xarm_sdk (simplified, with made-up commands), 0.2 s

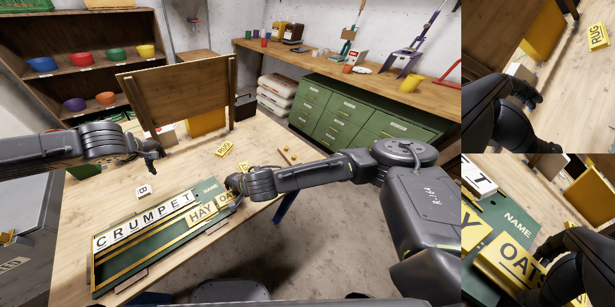R 408 -21 47, 0 0 -100, 86 51 0, 38, tips 14 13 104, 19 64 105, 4 63 105, -9 36 47, -18 35 43. L 461 224 161, 0 0 -100, -100 0 0, 57, tips 13 -5 105, 20 -74 105, 5 -74 105, -9 -34 55, -18 -33 50. Base. Camera 134 -2 541, 69 -2 -72, -3 -100 0
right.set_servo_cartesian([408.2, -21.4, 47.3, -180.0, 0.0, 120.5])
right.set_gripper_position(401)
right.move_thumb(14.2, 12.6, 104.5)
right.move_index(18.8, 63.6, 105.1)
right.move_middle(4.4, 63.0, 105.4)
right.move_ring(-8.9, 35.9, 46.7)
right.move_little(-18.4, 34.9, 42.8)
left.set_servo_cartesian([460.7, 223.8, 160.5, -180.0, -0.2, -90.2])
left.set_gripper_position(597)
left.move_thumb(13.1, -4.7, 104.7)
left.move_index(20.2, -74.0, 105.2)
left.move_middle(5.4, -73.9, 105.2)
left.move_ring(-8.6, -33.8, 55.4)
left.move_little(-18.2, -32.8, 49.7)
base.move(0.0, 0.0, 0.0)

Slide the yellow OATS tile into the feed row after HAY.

right.set_servo_cartesian([399.1, -5.4, 36.9, -179.9, 0.0, 120.0])
right.set_gripper_position(248)
right.move_thumb(16.7, 43.8, 95.4)
right.move_index(18.4, 48.3, 102.2)
right.move_middle(4.8, 48.5, 101.0)
right.move_ring(-9.1, 36.1, 46.4)
right.move_little(-18.1, 34.9, 42.8)
left.set_servo_cartesian([460.8, 223.9, 160.5, -180.0, -0.1, -90.2])
left.set_gripper_position(599)
left.move_thumb(13.1, -4.8, 104.8)
left.move_index(20.3, -73.6, 105.2)
left.move_middle(5.5, -73.7, 105.2)
left.move_ring(-8.6, -33.4, 55.7)
left.move_little(-18.0, -32.8, 49.8)
